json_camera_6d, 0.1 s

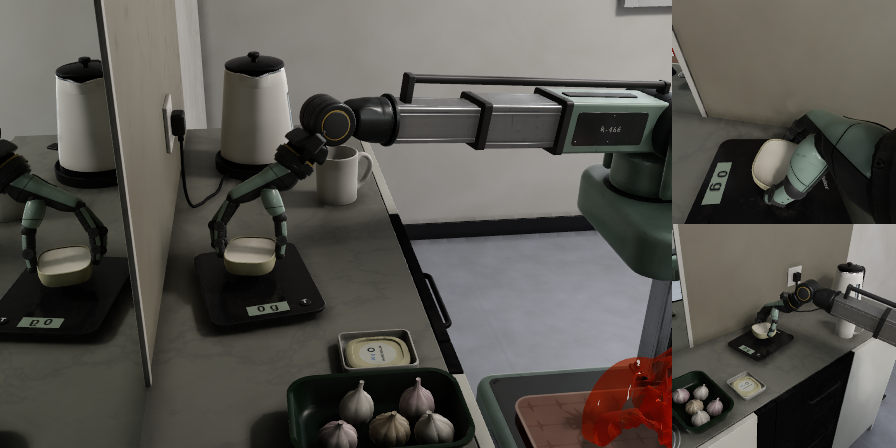R -131 39 1241, -3 100 0, -100 -3 7, 73, tips 15 3 124, 21 90 125, 4 91 125, -13 89 122. Camera 1506, 0 -89 -45
{"arm": {"position": [-0.131, 0.039, 1.241], "rotation": [-0.070, -0.001, -0.998, -0.997, -0.031, 0.070], "gripper": 0.073, "thumb": [0.015, 0.003, 0.124], "index": [0.021, 0.090, 0.125], "middle": [0.004, 0.091, 0.125], "ring": [-0.013, 0.089, 0.122]}}

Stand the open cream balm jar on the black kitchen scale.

{"arm": {"position": [-0.130, 0.044, 1.243], "rotation": [-0.070, -0.001, -0.998, -0.997, -0.031, 0.070], "gripper": 0.058, "thumb": [0.016, 0.019, 0.124], "index": [0.021, 0.080, 0.125], "middle": [0.004, 0.086, 0.125], "ring": [-0.012, 0.087, 0.122]}}
